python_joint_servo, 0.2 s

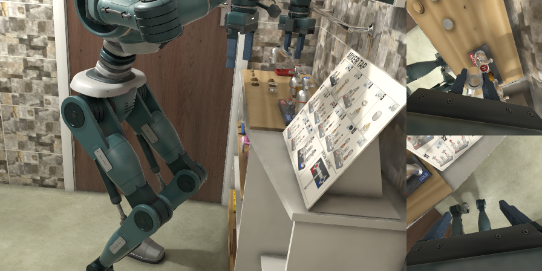R joints 90 37 -71 112 -83 107 -104, 397 -125 968, 0 0 -100, 0 -100 0, 110. L joints 119 48 -117 103 108 -82 119, 457 234 933, 0 -1 -100, 94 -34 1, 34. Torso joints 304. Base. Camera 751 -1166 1204, -36 85 -38, 91 41 7
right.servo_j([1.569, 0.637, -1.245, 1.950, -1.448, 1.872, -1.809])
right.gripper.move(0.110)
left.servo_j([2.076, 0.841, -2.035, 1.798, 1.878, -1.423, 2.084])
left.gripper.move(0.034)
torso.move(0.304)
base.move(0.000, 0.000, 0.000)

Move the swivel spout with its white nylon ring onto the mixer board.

right.servo_j([1.570, 0.636, -1.245, 1.951, -1.448, 1.873, -1.808])
left.servo_j([2.082, 0.962, -2.065, 1.892, 1.820, -1.417, 2.105])
left.gripper.move(0.022)
